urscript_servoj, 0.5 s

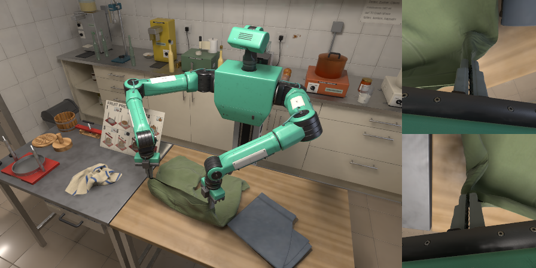R joints 92 49 -103 94 -91 76 -157, 632 -293 132, 4 1 -100, -39 92 -1, 3. L joints 103 14 -121 77 -71 64 -159, 675 46 133, 3 -3 -100, 58 81 0, 3. Torso joints 649. Camera 1311 291 985, -74 -34 -58, -41 91 0
servoj([1.6134, 0.8518, -1.8012, 1.6470, -1.5842, 1.3293, -2.7487]) # right
rq_move(247) # right
servoj([1.7902, 0.2358, -2.1082, 1.3449, -1.2453, 1.1153, -2.7762]) # left
rq_move(248) # left
set_torso([0.649])

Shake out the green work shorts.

servoj([1.4872, 0.6960, -1.8183, 1.3176, -1.5852, 1.2176, -2.8298]) # right
rq_move(244) # right
servoj([1.5909, 0.0909, -2.1040, 0.9391, -1.2360, 1.1087, -2.8584]) # left
rq_move(255) # left
set_torso([0.650])
